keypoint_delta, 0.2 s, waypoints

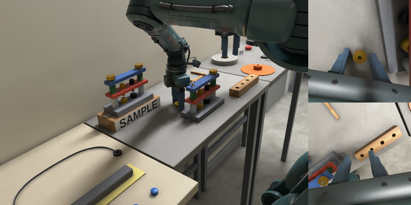R 264 305 975, 0 100 0, 90 0 43, 39. L 55 442 857, 0 100 0, 31 0 -95, 44. Base. Camera 456, -3 45 89, 100 7 0

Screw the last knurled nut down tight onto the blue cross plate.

L500500500487500538512500462 B500500500
